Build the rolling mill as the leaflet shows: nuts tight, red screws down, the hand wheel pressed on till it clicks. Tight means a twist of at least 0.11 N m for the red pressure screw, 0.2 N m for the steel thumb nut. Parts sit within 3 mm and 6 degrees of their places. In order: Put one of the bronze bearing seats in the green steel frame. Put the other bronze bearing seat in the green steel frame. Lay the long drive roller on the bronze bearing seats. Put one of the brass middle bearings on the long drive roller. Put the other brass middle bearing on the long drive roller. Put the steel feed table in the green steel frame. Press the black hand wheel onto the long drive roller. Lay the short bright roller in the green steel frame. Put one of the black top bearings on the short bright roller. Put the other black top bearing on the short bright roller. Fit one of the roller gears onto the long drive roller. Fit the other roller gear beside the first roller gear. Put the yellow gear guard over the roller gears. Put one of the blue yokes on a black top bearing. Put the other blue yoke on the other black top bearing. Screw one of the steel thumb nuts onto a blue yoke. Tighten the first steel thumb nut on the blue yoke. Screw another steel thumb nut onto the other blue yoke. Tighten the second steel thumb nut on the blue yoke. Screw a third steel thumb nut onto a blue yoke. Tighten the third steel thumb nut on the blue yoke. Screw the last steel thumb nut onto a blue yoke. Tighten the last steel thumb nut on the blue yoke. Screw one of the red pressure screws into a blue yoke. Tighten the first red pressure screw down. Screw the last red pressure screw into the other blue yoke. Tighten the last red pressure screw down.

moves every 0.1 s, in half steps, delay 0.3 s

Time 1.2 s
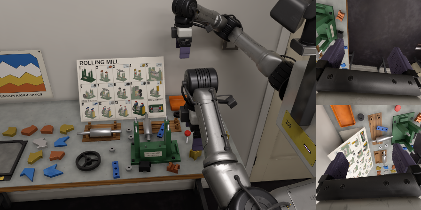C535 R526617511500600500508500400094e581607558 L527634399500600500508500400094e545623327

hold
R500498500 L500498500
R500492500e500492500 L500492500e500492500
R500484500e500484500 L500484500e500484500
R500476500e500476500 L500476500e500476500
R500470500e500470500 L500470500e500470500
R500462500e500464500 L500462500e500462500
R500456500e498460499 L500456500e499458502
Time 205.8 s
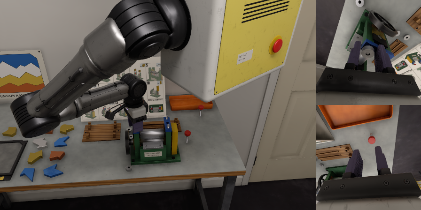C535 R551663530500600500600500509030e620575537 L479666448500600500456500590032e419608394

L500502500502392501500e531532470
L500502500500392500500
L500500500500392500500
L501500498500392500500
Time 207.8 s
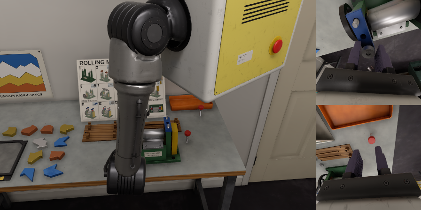C535 R551663530500600500600500509030e620575537 L479666448500600499591500458032e479640369

L500500500
hold
hold
hold
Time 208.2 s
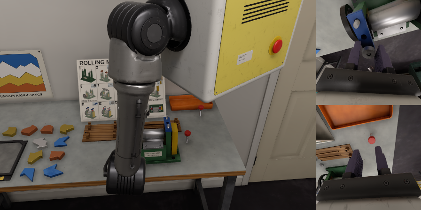C535 R551663530500600500600500509030e620575537 L479666448500600500591500458032e479640369

L497500501500508500500
L499500502500546500500e451490501
L499500502500588500500
L499500502500606500500
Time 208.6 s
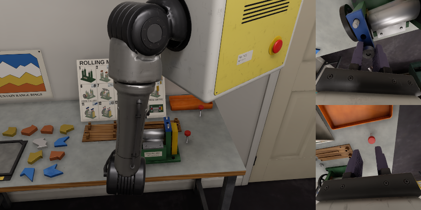C535 R551663530500600500600500509030e620575537 L479666448500600500590500457023e479640369

L499500502500608500500e407474513
L499498502500608500500
L499498502500610500500
L499498502500610500500
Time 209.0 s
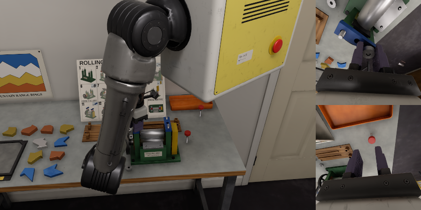C535 R551664530500600500600500509030e620575537 L479666448500600500547500412023e465636370

L499498502500608500500e428466528
L499498502500608500500
L499498502500610500500
L499498502500610500500
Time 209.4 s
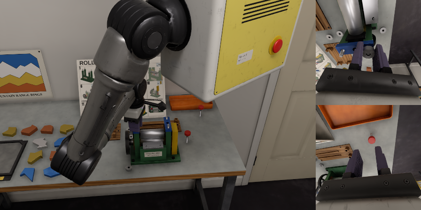C535 R551663530500600500600500509030e620575537 L479666448500600500467500406023e447630374

L499498502499608502500
L499498502499608502500
L499500502500610500500e456462537
L499498502500610500500
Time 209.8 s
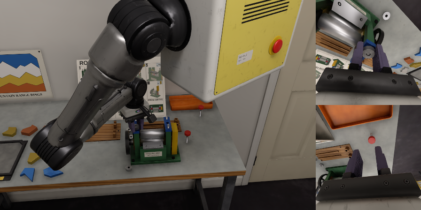C535 R551663530500600500600500509030e620575537 L479666448500600500408500461023e435623380

L499498502500608500500
L499498502500610500500
L499498502500610500500
L499498502500610500500
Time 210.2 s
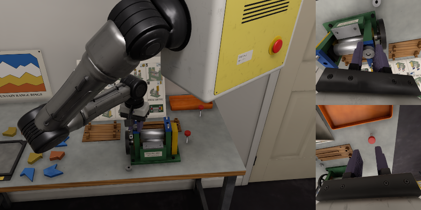C535 R551663530500600500600500509030e620575537 L479666448500600500405500531023e425615387

L499498502500608500500
L499498502500608500500e476460541
L500500500500610500500
L500500500500608500500
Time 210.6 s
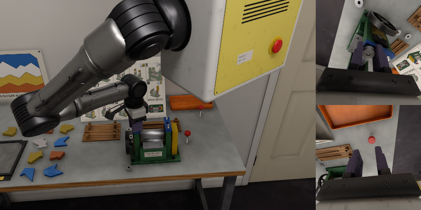C535 R551663530500600500600500509030e620575537 L479666448500600500459500591023e419608394

L500500500500608500500
L500498500500608500500
L500498500500608500500
L500498500500608500500
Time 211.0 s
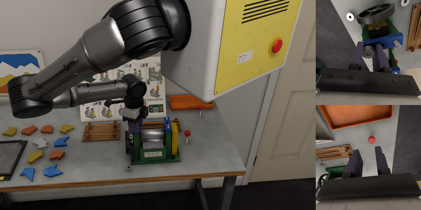C535 R551663530500600500600500509030e620575537 L479666448500600500548500588023e415600402

L500498500500608500500
L500500500500608500500
L500500500500608500500
L500500500500608500500
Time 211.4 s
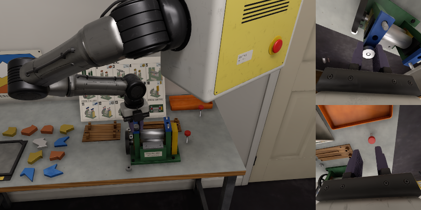C535 R551663530500600500600500509030e620575537 L479666448500600500597500524023e412591411

L500500500500608500500
L500500500500608500500
L500500500500600500500
L500500500500562500500
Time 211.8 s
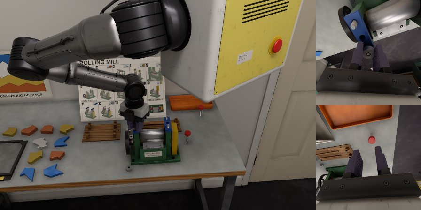C535 R551663530500600500600500509030e620575537 L479666448500600500583500445023e412582422

hold
hold
L500498500500500500500
hold
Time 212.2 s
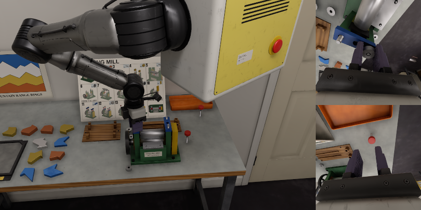C535 R551663530500600500600500509030e620575537 L479666448500600500539500408023e414573433

L500498500499500502515
L500498500500500500509
L500498500500500500500
hold
L499500502500492500500
L500502500500454500500
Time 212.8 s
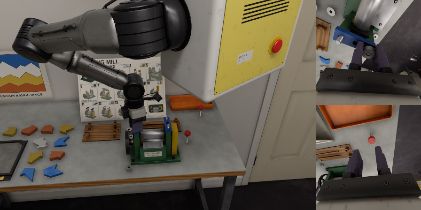C535 R551663530500600500600500509030e620575537 L479666448500600500538500408028e414573433

L500502500500412500500
L501500498500394500500
L500500500500392500500
L500500500502392501500
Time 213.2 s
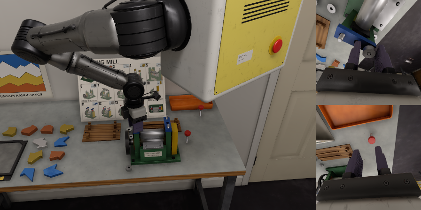C535 R551663530500600500600500509030e620575537 L479666448500600500552500415032e413574431

L500502500501392503500
L500502500500392500500
L500500500500392500500
L500500500500392500500
